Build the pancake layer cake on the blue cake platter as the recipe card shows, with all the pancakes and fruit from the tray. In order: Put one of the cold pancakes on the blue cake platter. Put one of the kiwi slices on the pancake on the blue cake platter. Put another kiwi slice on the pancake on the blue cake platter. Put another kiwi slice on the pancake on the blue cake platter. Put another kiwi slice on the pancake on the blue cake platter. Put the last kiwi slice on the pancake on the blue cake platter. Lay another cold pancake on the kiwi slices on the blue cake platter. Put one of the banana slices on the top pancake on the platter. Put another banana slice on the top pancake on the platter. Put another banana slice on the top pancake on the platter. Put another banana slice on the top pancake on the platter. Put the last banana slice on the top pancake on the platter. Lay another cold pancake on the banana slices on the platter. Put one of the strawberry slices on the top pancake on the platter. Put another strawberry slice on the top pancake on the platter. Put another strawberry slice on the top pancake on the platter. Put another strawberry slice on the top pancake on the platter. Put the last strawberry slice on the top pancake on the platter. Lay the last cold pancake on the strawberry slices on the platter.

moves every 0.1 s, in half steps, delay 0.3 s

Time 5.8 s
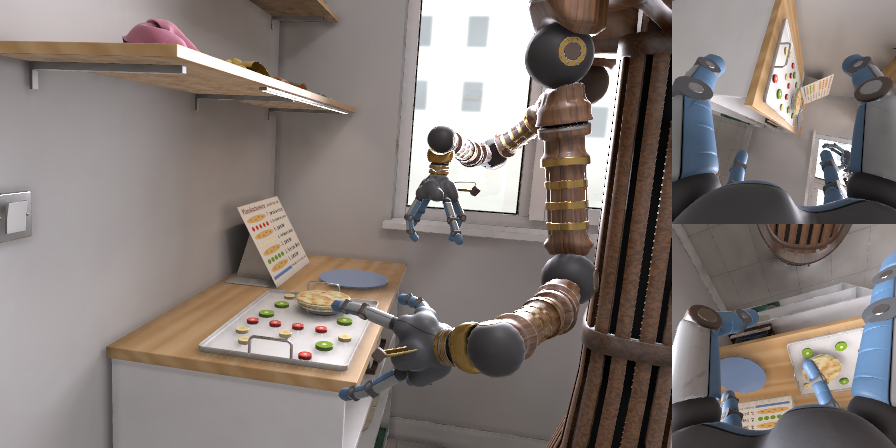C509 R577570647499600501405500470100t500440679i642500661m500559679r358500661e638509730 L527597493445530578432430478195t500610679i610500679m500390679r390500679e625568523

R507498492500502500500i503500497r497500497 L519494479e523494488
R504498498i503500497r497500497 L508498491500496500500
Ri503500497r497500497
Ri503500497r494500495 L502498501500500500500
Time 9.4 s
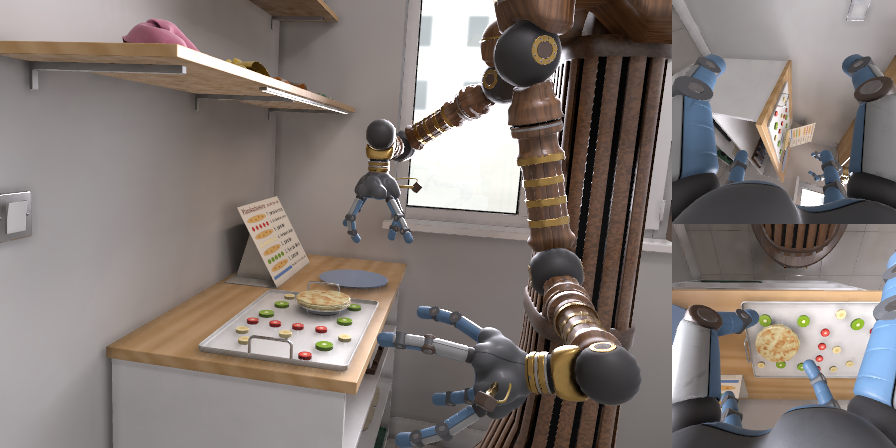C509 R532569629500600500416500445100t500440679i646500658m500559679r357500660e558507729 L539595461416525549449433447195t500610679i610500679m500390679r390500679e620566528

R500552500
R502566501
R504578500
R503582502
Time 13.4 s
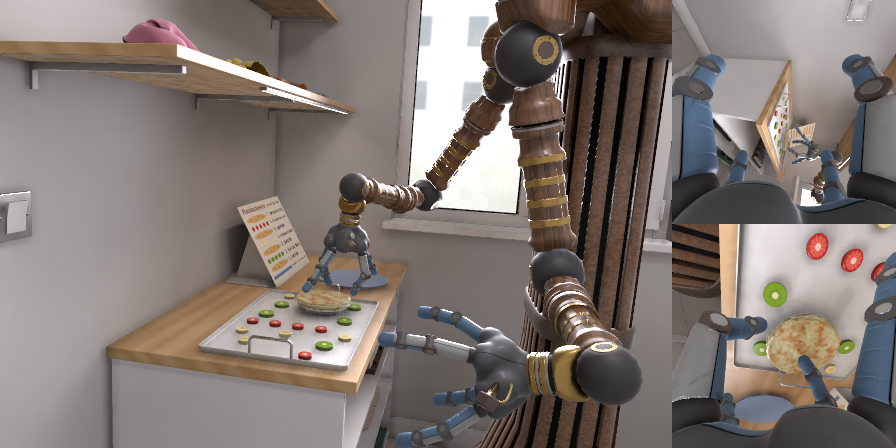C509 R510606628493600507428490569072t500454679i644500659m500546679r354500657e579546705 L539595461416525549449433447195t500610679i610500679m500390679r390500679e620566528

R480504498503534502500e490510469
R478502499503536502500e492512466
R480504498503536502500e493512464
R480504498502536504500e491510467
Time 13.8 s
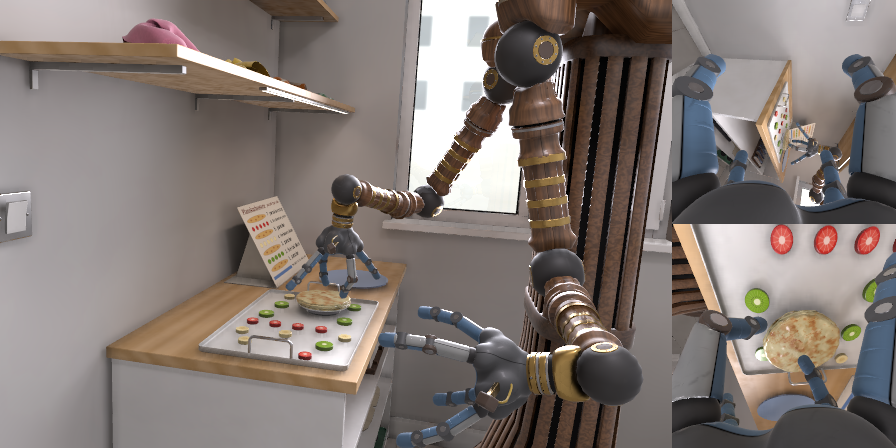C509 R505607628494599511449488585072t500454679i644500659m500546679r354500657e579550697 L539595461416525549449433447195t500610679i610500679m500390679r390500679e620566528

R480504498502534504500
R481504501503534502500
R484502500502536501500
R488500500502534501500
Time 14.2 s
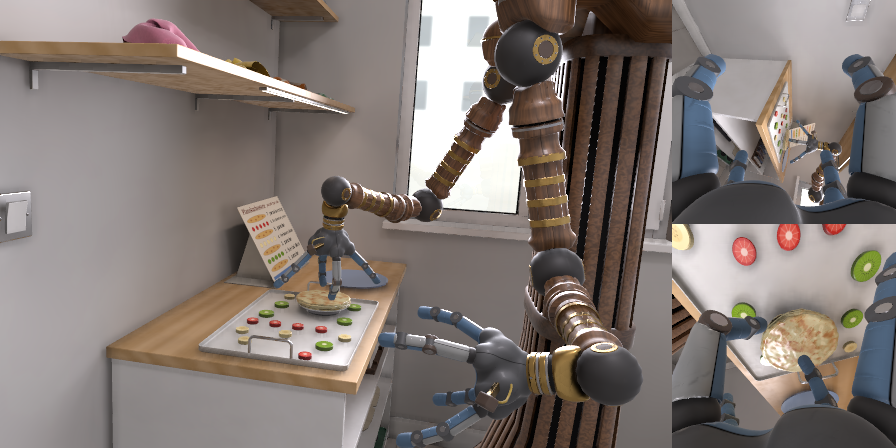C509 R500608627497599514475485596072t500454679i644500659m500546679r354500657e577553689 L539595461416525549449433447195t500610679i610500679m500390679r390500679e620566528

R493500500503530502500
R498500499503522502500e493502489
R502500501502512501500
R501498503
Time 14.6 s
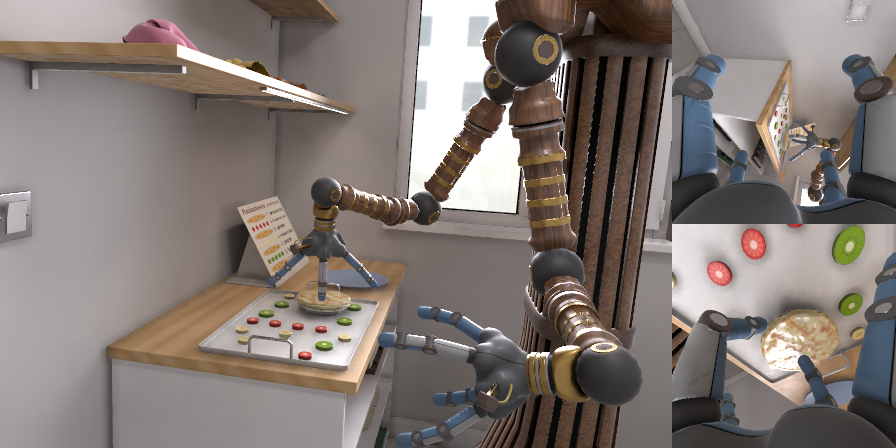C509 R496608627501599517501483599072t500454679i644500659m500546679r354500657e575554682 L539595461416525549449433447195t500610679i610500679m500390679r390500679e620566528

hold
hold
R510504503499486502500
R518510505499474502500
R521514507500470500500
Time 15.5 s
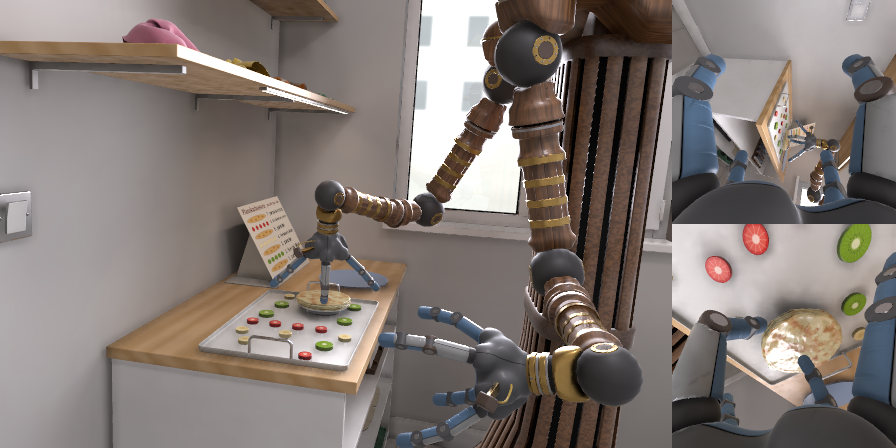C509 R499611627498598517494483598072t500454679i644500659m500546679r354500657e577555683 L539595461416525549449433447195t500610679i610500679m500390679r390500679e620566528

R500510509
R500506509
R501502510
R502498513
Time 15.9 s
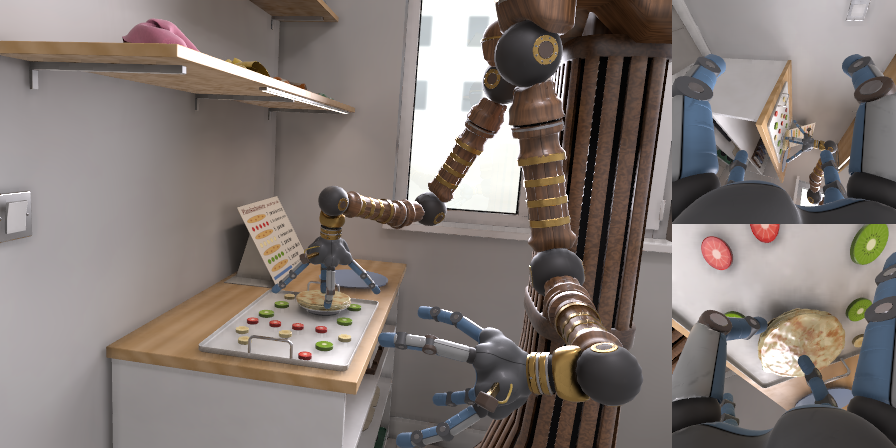C509 R499614630497598517487482598072t500454679i644500659m500546679r354500657e579555686 L539595461416525549449433447195t500610679i610500679m500390679r390500679e620566528

R501498514
R500498512
R501496510
R502496508
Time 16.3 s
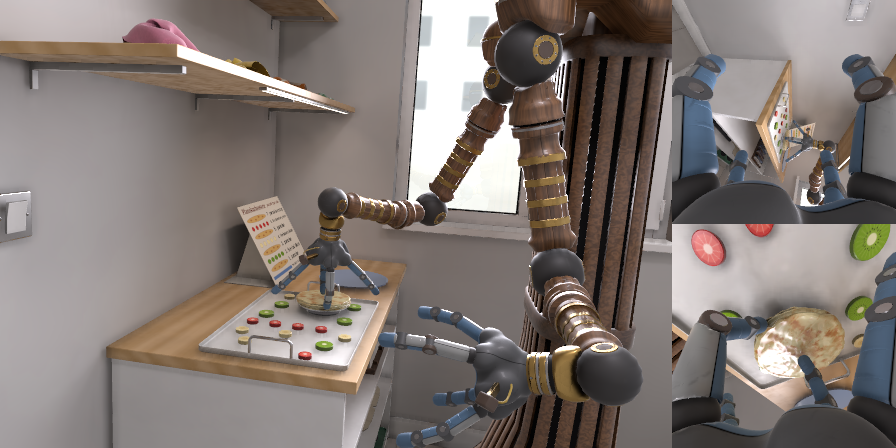C509 R499615632497598517487483598072t500454679i644500659m500546679r354500657e580555687 L539595461416525549449433447195t500610679i610500679m500390679r390500679e620566528

R500496507t500502497i502500498m500498497
R500498507t500503499i501500499m500495498r501500501
R501502505t500502497i502500498m500498497r500500501
R502504504t500501500m500499500
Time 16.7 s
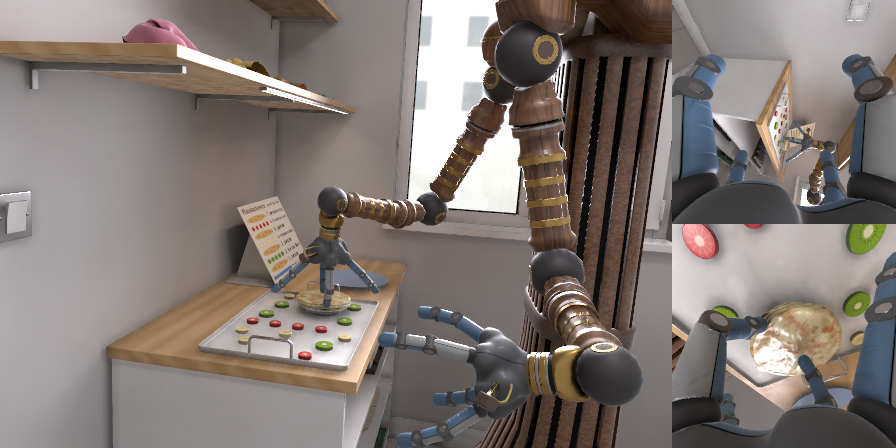C509 R499615634497598517487483598072t500454679i644500659m500546679r354500657e581555688 L539595461416525549449433447195t500610679i610500679m500390679r390500679e620566528

R502504504t500503499i501500499m500496499r503500503
R501504503t500504494i503500497m500497494r501500500
R501504503i503500497r499500499
R501504503t500502494m500499494
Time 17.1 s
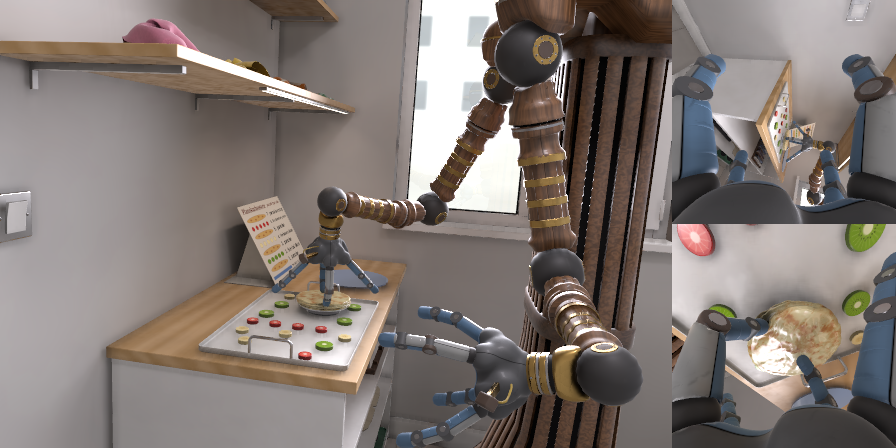C509 R499615634497598517487483598066t500457676i643500660m500542676r354500657e581555688 L539595461416525549449433447195t500610679i610500679m500390679r390500679e620566528

R503504502t500504494m500497494e497496505
R503506502t500504494m500496493
R502504501m500495495
R502504501t500502497m500495497
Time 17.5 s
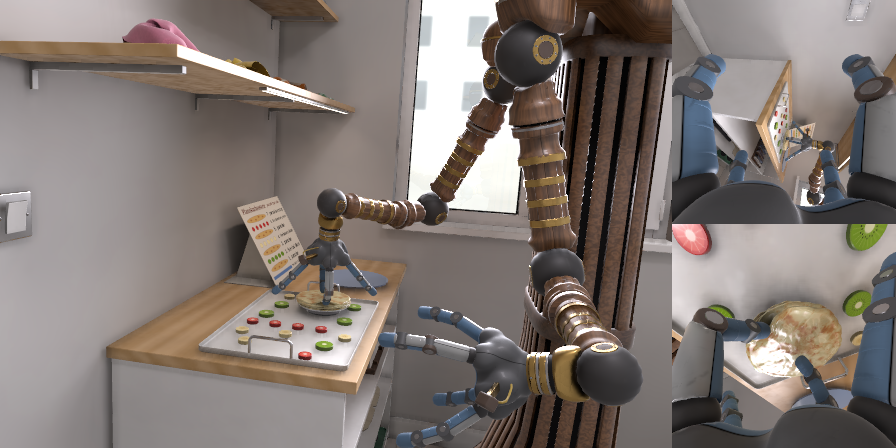C509 R498616635497598517487483598058t500461670i642500661m500539670r357500660e581555688 L539595461416525549449433447195t500610679i610500679m500390679r390500679e620566528

R503502499m500495499
R503502499498500499500t500502499
R501502498496498500500t500505500m500495500
R501502498496500500500t500504500m500496500
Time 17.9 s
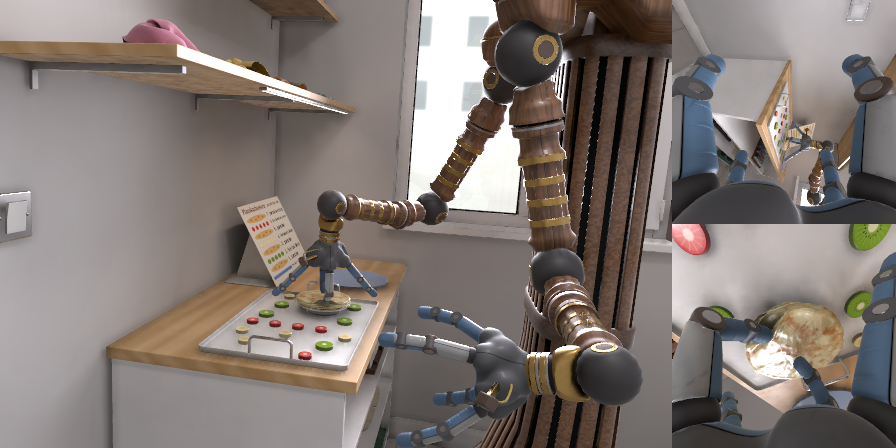C509 R499618635497598517487483598048t500465664i642500661m500533664r356500660e581555688 L539595461416525549449433447195t500610679i610500679m500390679r390500679e620566528

R504500498496500500500t500505500m500495500
R504500498496500500500t500500499m500496499
R502500497t500501498i502500498m500494497r500500499
R502502497497500501500t500503500i504500497m500498500r498500498
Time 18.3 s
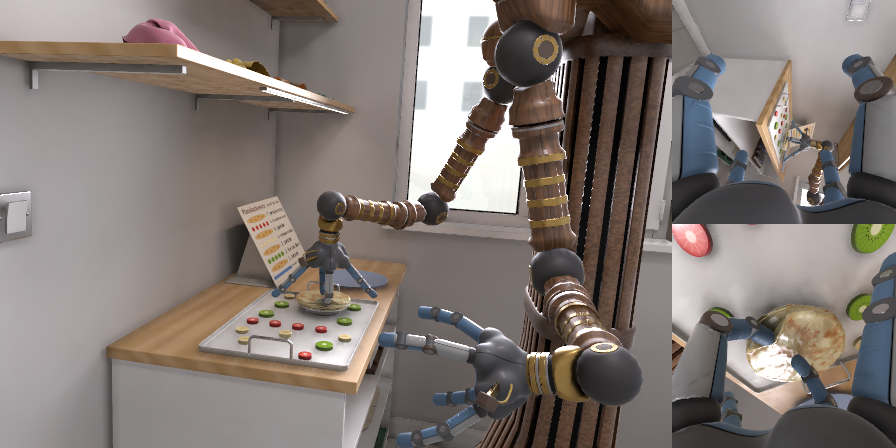C509 R499618634498599515486485598038t500470663i642500661m500528663r356500660e582555688 L539595461416525549449433447195t500610679i610500679m500390679r390500679e620566528

R502502497t500504501m500497501
R503500499498500499500t500504501
Rt500505500
Rt500501499m500498499
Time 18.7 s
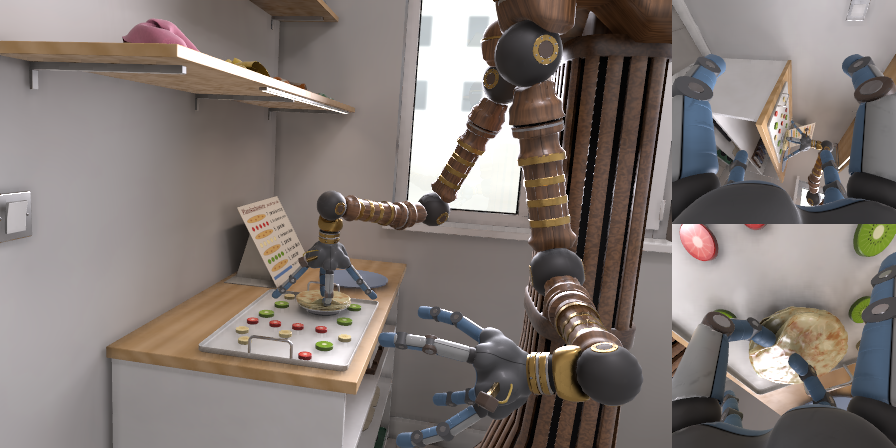C509 R499619633498599513486487598031t500472662i642500661m500522661r359500662e583556688 L539595461416525549449433447195t500610679i610500679m500390679r390500679e620566528

Rt500503498i497500502m500495497r499500499
Rt500501500i500500499m500499499r497500497
Rt500502499i499500501m500497498r498500498
Rt500503498i496500504m500496497r501500501
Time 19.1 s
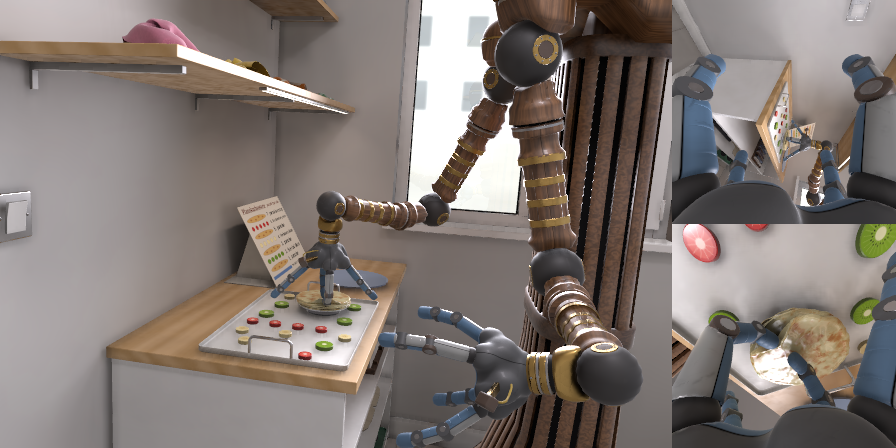C509 R499619633498599512486488598024t500477663i646500658m500521663r357500660e583556688 L539595461416525549449433447195t500610679i610500679m500390679r390500679e620566528

Rt500503501i501500499m500499501r496500496
R502500497497500501500t500503502
R504500493496500500500t500503502m500499503
R504500493496500500500t500504500m500497501
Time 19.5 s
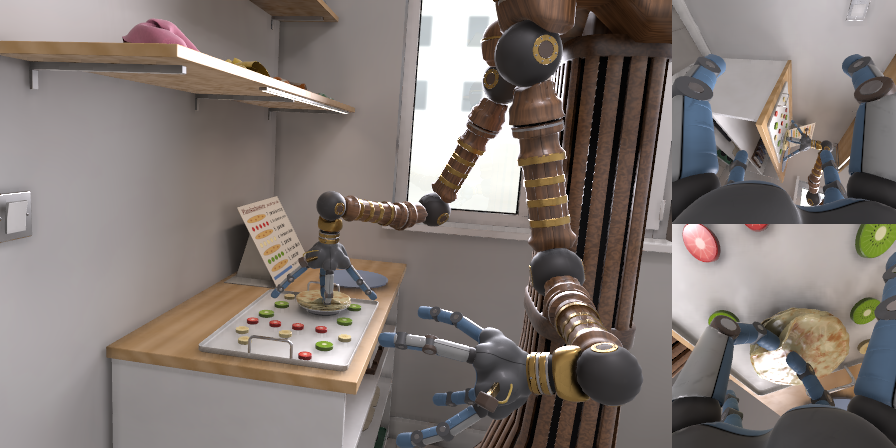C509 R499619633498599512486488598019t500479661i644500659m500517660r359500662e583556688 L539595461416525549449433447195t500610679i610500679m500390679r390500679e620566528

R503500495496500500500t500505500m500496500
R503500495496500500500t500505500m500496500
R503498495t500505500m500495500
R503498495498500499500t500505500m500495500
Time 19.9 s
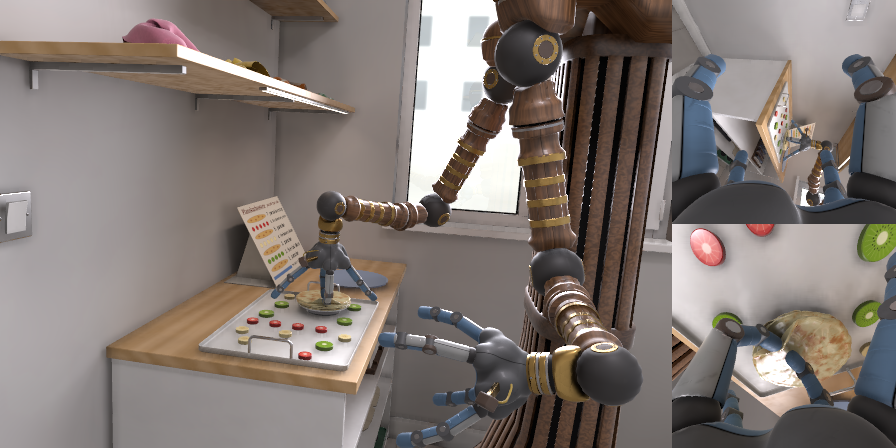C509 R499619632498600510486490599013t500483663i645500658m500516663r359500662e583556687 L539595461416525549449433447195t500610679i610500679m500390679r390500679e620566528

R504500498498500499500t500505500m500495500
Rt500505500m500495500
R502494497t500505500m500494501
R503486490502500501500t500502498m500497498
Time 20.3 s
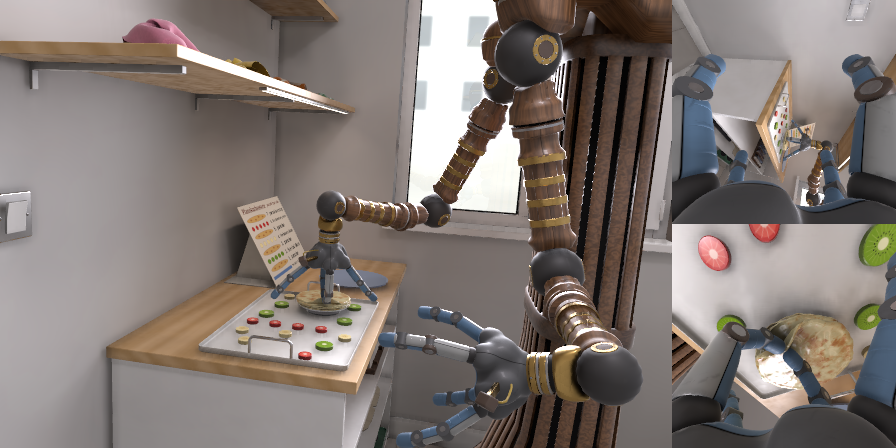C509 R499619630499600508486492599002t500489663i645500657m500511663r359500662e584556687 L539595461416525549449433447195t500610679i610500679m500390679r390500679e620566528

R506482481503500502500t500505496i499500502m500493495r497500497
R506482469508500502500t500506495i496500504m500492494r501500500e476496489
R507488460509500500500i493500506r503500502e469494482
R509496457509500500500i492500506r502500502e470496476
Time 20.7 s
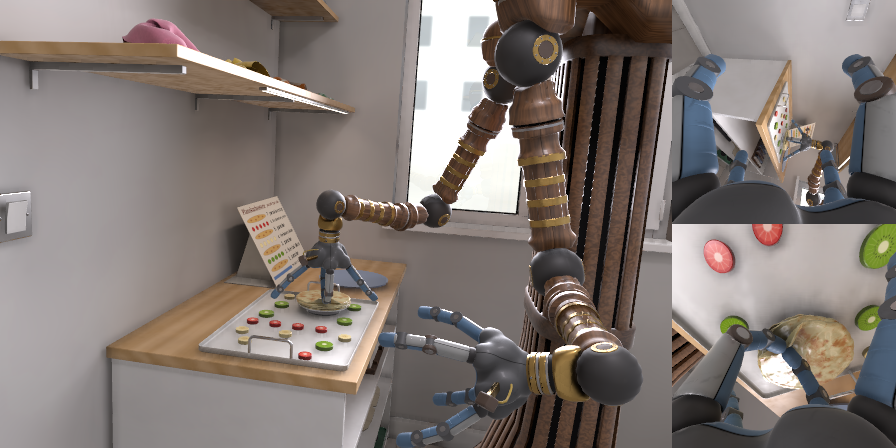C509 R499618629499600507486493599000t500491666i645500657m500510666r359500662e583556686 L539595461416525549449433447195t500610679i610500679m500390679r390500679e620566528

R509504457511500501500i492500506r500500499
R508512458512500502500i492500506m500492494r498500499
R507514467510500503500i495500504m500493495r496500497
R504510484508500502500t500502497i503500498m500496496r495500496
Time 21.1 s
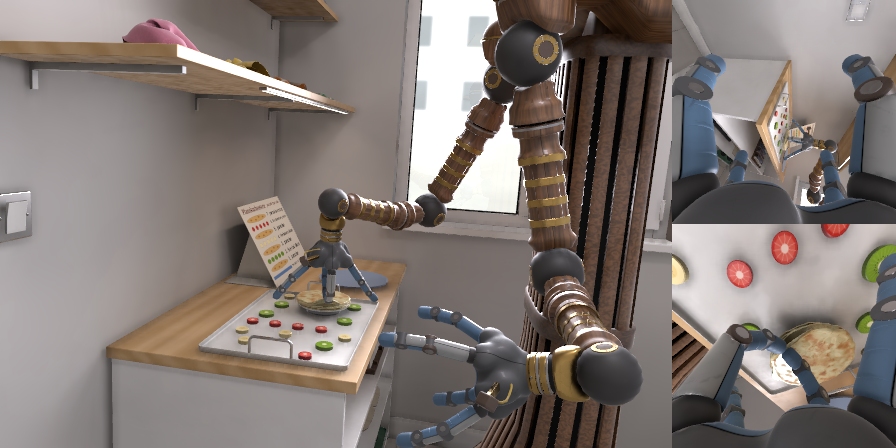C509 R500616622499599513486487598000t500491665i641500662m500510665r365500667e578556682 L539595461416525549449433447195t500610679i610500679m500390679r390500679e620566528

R502504501t500499497i510500492m500500497r494500495
R500500507503500502500t500493498i512500490m500506498r493500494
R501498510503500502500t500498498m500502498r492500493
R502496508504500500500t500493500m500508500
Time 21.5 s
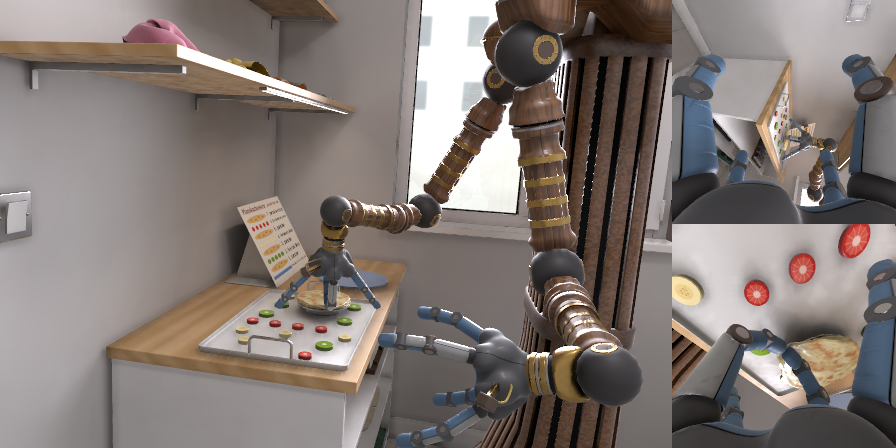C509 R501618614497598522487478597000t500491665i634500667m500510665r363500666e573556676 L539595461416525549449433447195t500610679i610500679m500390679r390500679e620566528

R502496508504500500500t500497500m500504500
R500498509t500493500m500508500
R501498510t500497500m500504500
R501498510t500493500m500507500
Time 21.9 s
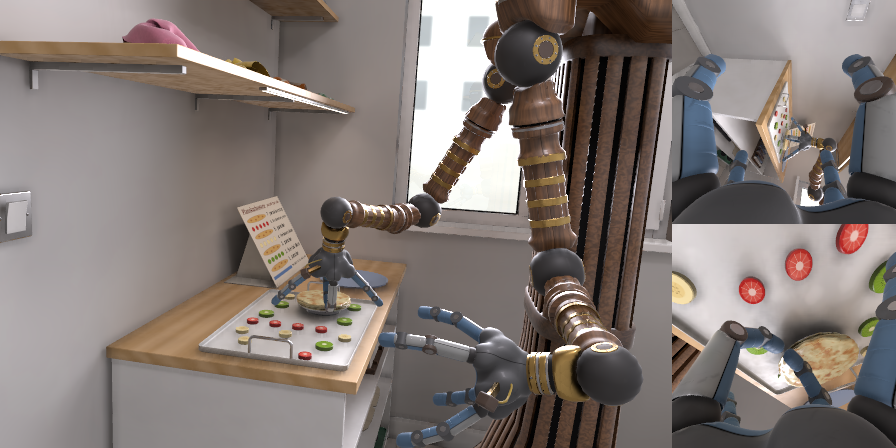C509 R501618616497597525487475596007t500486662i645500658m500513662r355500659e573555676 L539595461416525549449433447195t500610679i610500679m500390679r390500679e620566528

R501500510t500496500m500504500
R500500509t500494500m500506500
R500498507
R502498508t500494500m500506500
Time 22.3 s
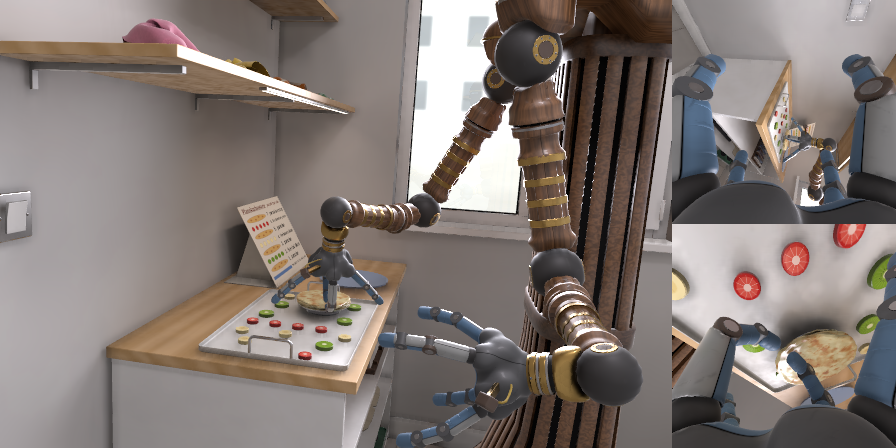C509 R501618618496597526487474596021t500480663i646500657m500520662r354500658e573555677 L539595461416525549449433447195t500610679i610500679m500390679r390500679e620566528

R501498510502500501500t500496500e493496508
R501498510t500495500m500506500
R500498509502500501500
R502498508t500495502m500506502
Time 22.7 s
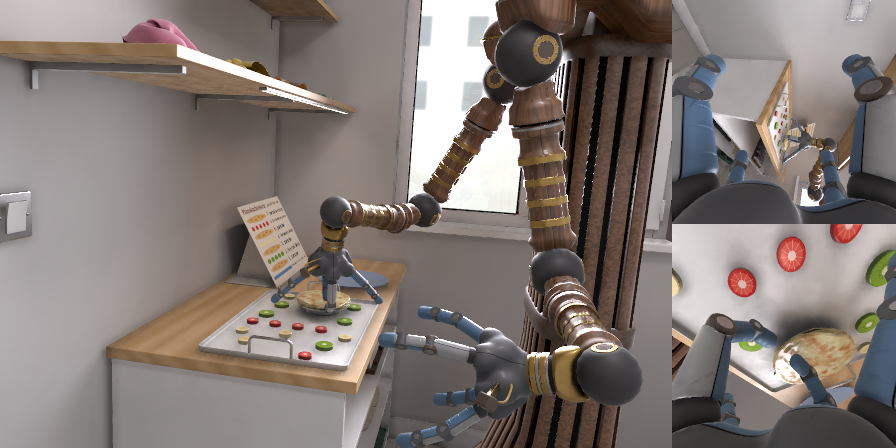C509 R501618619496597526487474596032t500474663i646500657m500526662r354500658e574555678 L539595461416525549449433447195t500610679i610500679m500390679r390500679e620566528

R502496508
R500494507503500499500t500495504m500505505
R500494507t500497504m500504505
R500494507502500501500t500493508m500505507
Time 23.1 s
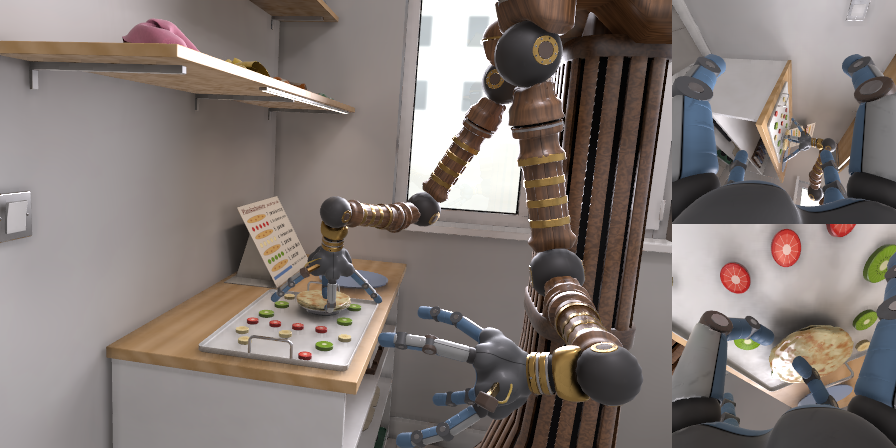C509 R500618621496596527487473595045t500468663i646500657m500532663r354500658e573555679 L539595461416525549449433447195t500610679i610500679m500390679r390500679e620566528

R502492508502500501500t500497504m500503504
R503492506t500496506m500505507
R500494507t500499501m500502503
R500494507t500496506m500505507
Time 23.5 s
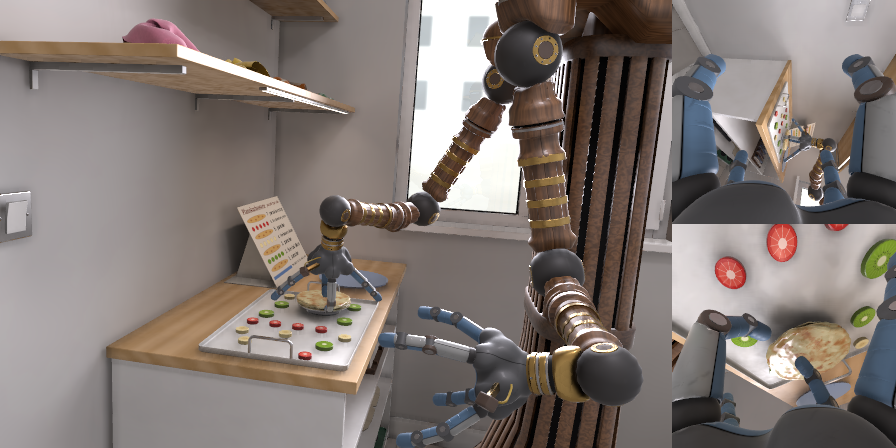C509 R500617623496596528487471595057t500462669i646500657m500539669r354500658e573554680 L539595461416525549449433447195t500610679i610500679m500390679r390500679e620566528

R500496507
R501500505t500496504
hold
hold
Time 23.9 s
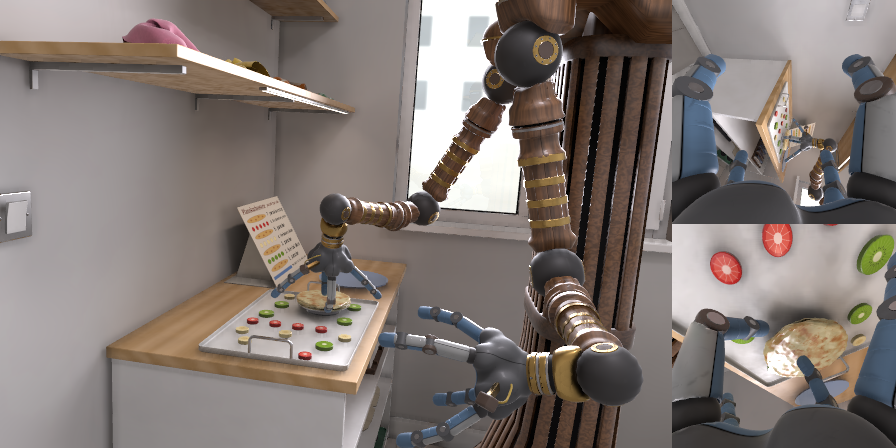C509 R500616624496596529487471595065t500458674i646500657m500543675r354500658e573554680 L539595461416525549449433447195t500610679i610500679m500390679r390500679e620566528

hold
hold
hold
R502500504
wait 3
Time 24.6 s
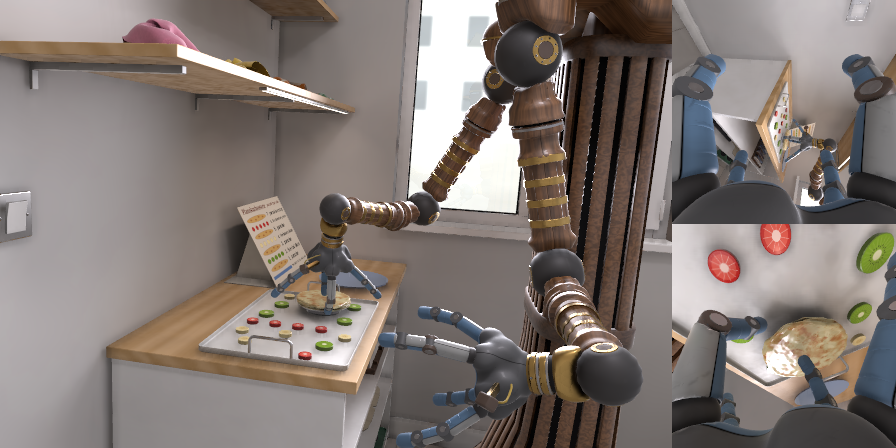C509 R500616624496596529487471595072t500454678i646500657m500546679r354500658e573554681 L539595461416525549449433447195t500610679i610500679m500390679r390500679e620566528

R503506502502500501500
R502512504503500502500
R500512507
R500508512
R501506514
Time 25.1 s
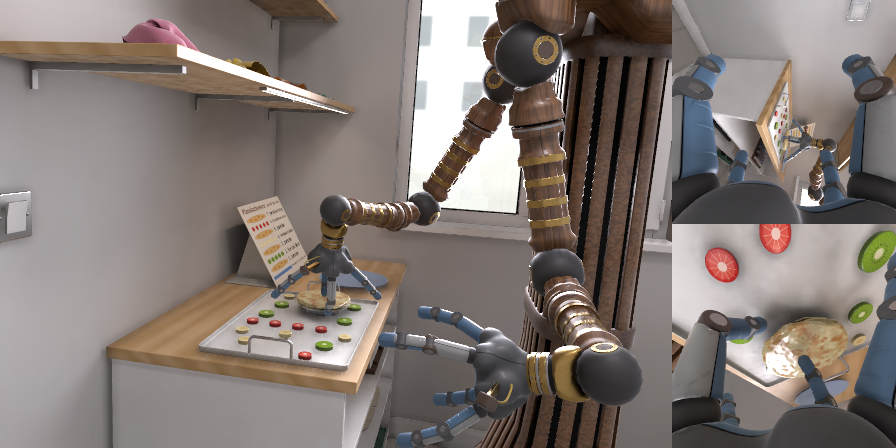C509 R500617625496595530487470594072t500454678i646500657m500546679r354500658e573554681 L539595461416525549449433447195t500610679i610500679m500390679r390500679e620566528

R500502516
R500498516e498494512
R500494516498500499500
R499490513496500500500
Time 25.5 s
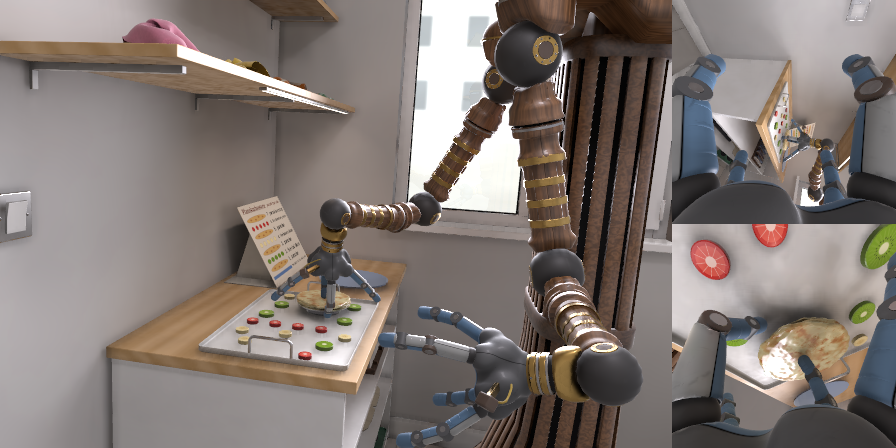C509 R500619627495595530487469594072t500454678i646500657m500546679r354500658e574555681 L539595461416525549449433447195t500610679i610500679m500390679r390500679e620566528

R501488510494500499500
R501488510492500498500
R500488509489500499500
R500488509488500498500
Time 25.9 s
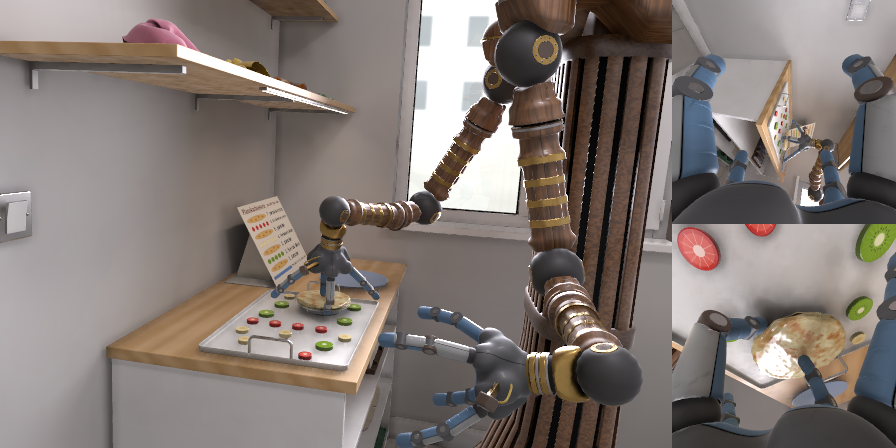C509 R499618630495596528487471595072t500454678i646500657m500546679r354500658e575554684 L539595461416525549449433447195t500610679i610500679m500390679r390500679e620566528

R501488510489500499500
R500490512491500500500
R501490510494500499500t500502498m500497497
R501494510t500504499i499500501m500495498r501500501
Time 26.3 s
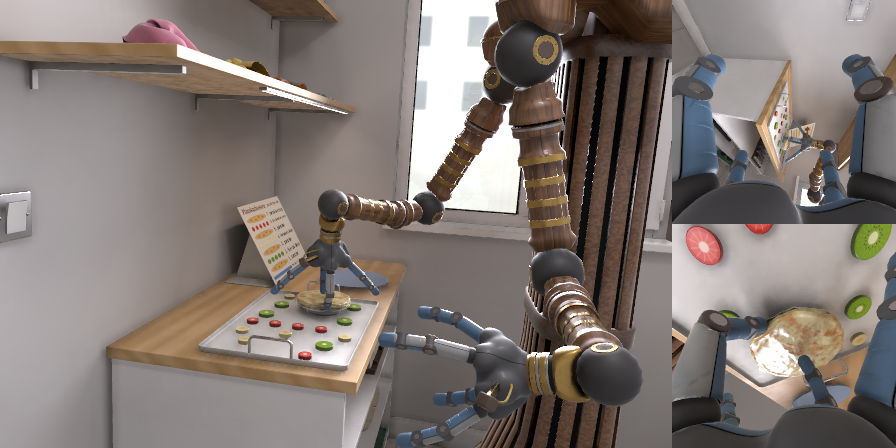C509 R499615631497598521486479597072t500454678i646500657m500546679r354500658e578554686 L539595461416525549449433447195t500610679i610500679m500390679r390500679e620566528

R501500510t500502497i501500500m500498497r499500500
R500504507t500501500m500499500
R501504505t500503499i497500503m500496499r503500502
R502506504t500504494i499500501m500497494r501500500
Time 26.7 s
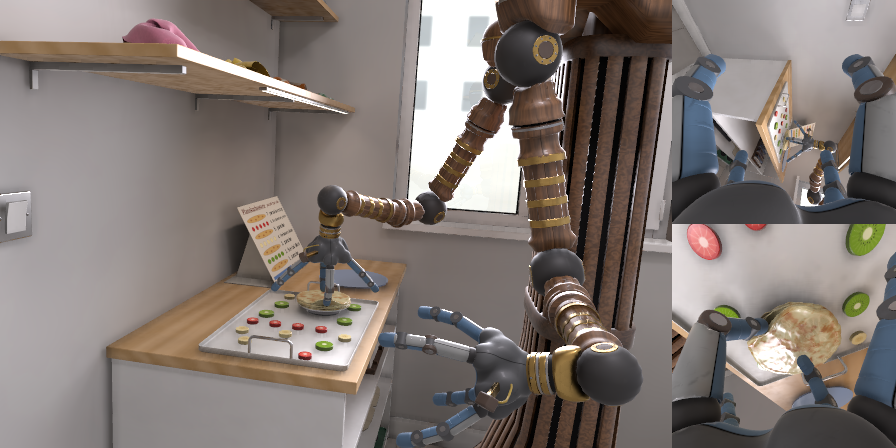C509 R499614633498598517486483598067t500456677i646500657m500543677r354500658e580554688 L539595461416525549449433447195t500610679i610500679m500390679r390500679e620566528

R503506502t500503494
R502506501t500502494m500499494
R502506501t500504494i501500499m500497494
R503506499t500504494m500496494
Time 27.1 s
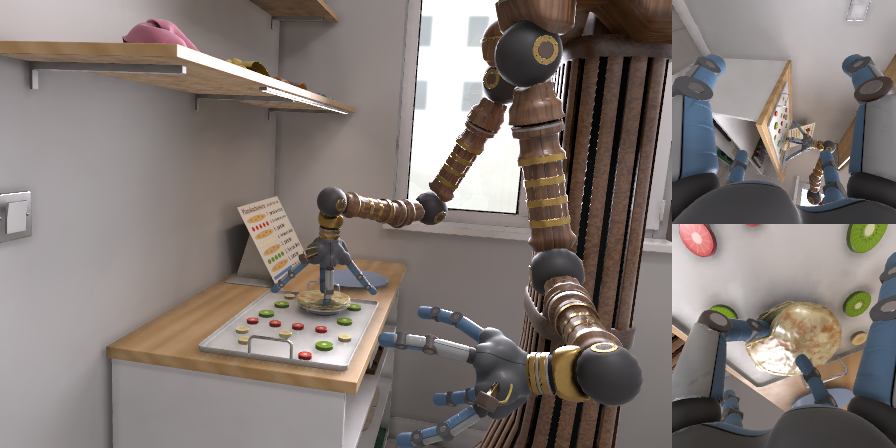C509 R499615634498598517486482598058t500461673i645500659m500539673r359500662e580555688 L539595461416525549449433447195t500610679i610500679m500390679r390500679e620566528

R503506499m500495494
R503504499t500501497m500495496
R502502497t500501498m500496498
R502502497497500501500t500502499m500495500e498498503
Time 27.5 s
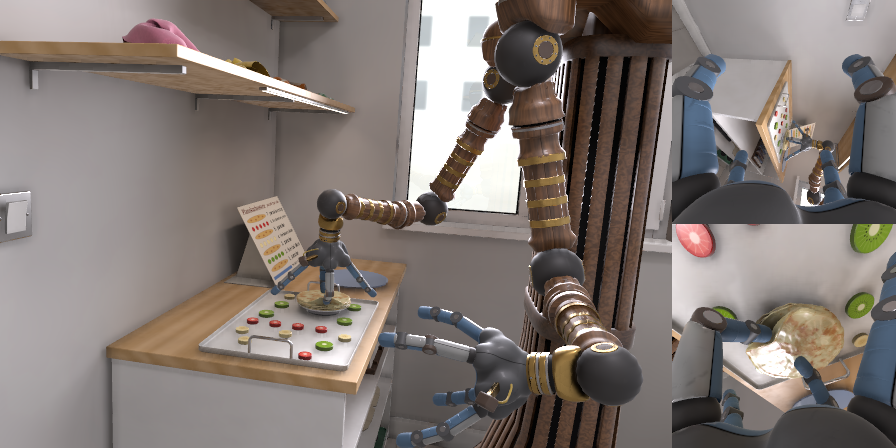C509 R499617634498598517486482598050t500465665i646500658m500535665r360500662e581555688 L539595461416525549449433447195t500610679i610500679m500390679r390500679e620566528

R502502497496500500500t500506499m500495500
R504502498496500500500t500504500m500495500
R504502498496500500500t500505500m500495500
R502502497496500500500t500498500m500499499
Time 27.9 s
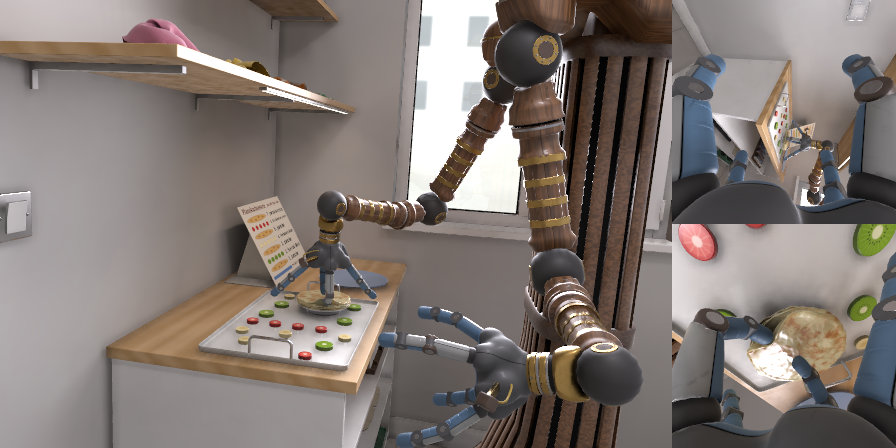C509 R499618633498599516486483598044t500467663i646500657m500530663r360500662e581555688 L539595461416525549449433447195t500610679i610500679m500390679r390500679e620566528

R503502495t500501499i497500503m500494498r496500497
R503502495497500501500t500503500i500500499m500498500r494500495
R502500497497500501500t500505500m500496501
R503500499t500505500i501500499
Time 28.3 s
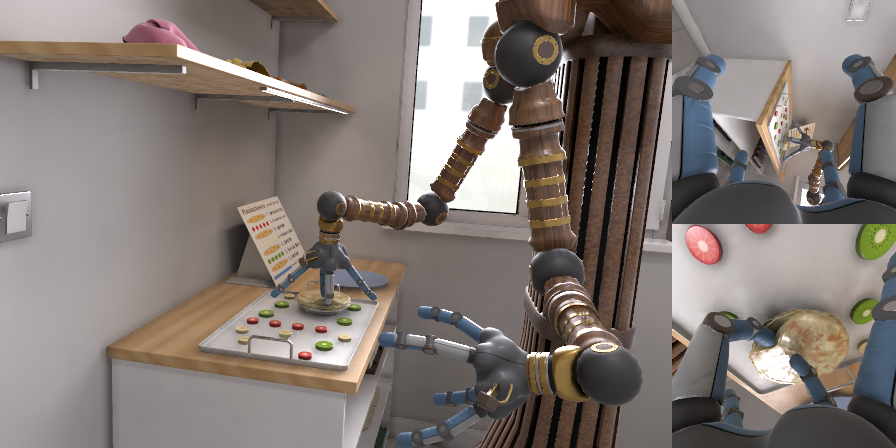C509 R499619632498599513486486598036t500470663i646500658m500525662r360500662e581555688 L539595461416525549449433447195t500610679i610500679m500390679r390500679e620566528

Rt500505500
Rt500502500
Rt500501499i502500498m500496498r501500501
Rt500502500i502500498m500500499r500500499
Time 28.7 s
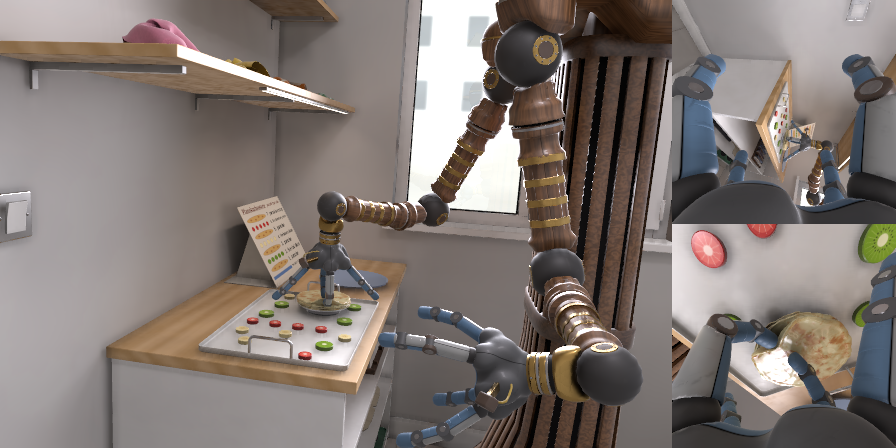C509 R499619631498599512486488598026t500475663i642500661m500522663r354500658e582556687 L539595461416525549449433447195t500610679i610500679m500390679r390500679e620566528

Rt500502499i501500499m500497498r501500501
R502500497t500504501i503500497m500499501r499500499
R503500495t500504501m500496501
R503500495498500499500t500504501m500497501
R502500497496500500500t500505500m500495500
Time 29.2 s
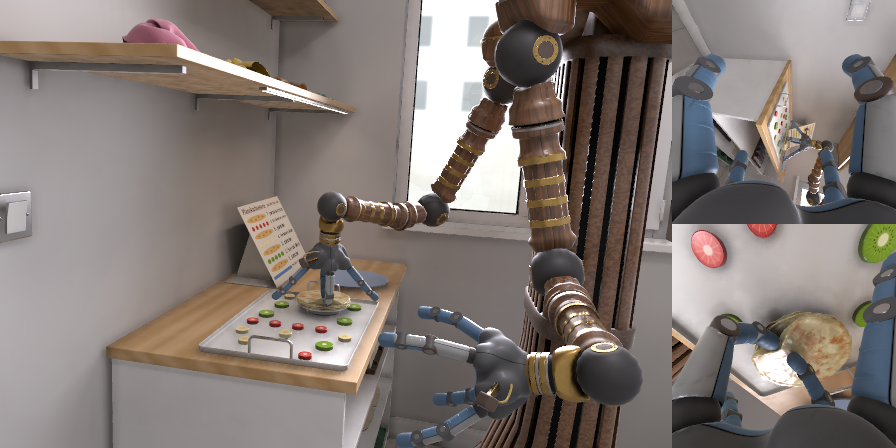C509 R499619631498599512486488598021t500478662i643500661m500520662r357500660e582556687 L539595461416525549449433447195t500610679i610500679m500390679r390500679e620566528

R502502497496500500500t500501499m500499499r498500498
R505500496496500500500t500503498i501500499m500496498r501500501
R503500495t500505500i504500496m500496500r498500498
R503500495497500501500t500504501i504500496
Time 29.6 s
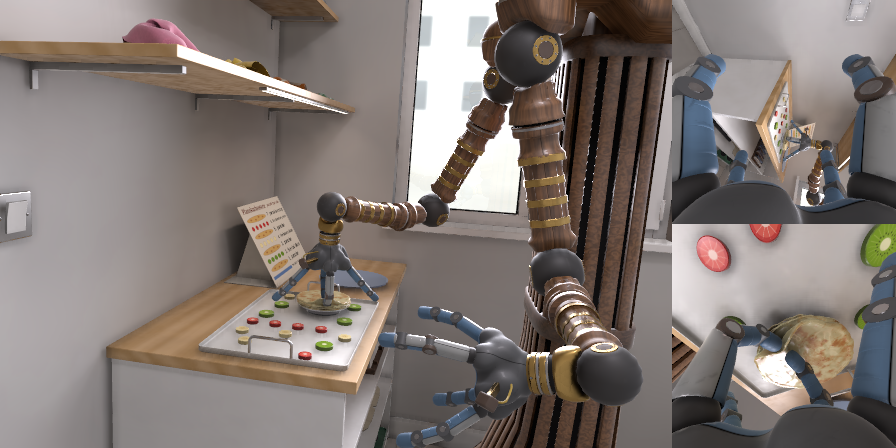C509 R499619630499599511486489598014t500483663i642500661m500516663r356500660e582556686 L539595461416525549449433447195t500610679i610500679m500390679r390500679e620566528

R504500498496500500500t500504501m500496501
R503498499t500505500m500495500
Rt500505500m500495500
R502494501t500505500m500494501
